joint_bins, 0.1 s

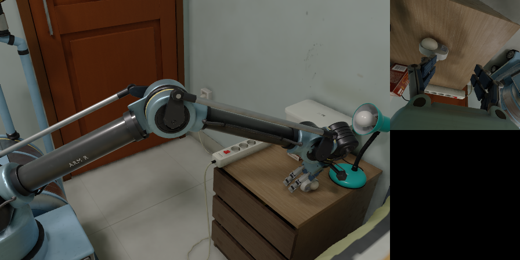R joints -69 67 112 23 99 69, 498 900 70, -42 -1 -91, 3 -100 0, 92. Camera 1052 69 843, -70 49 -52, 57 82 0

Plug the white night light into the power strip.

128 128 128 128 128 128 196
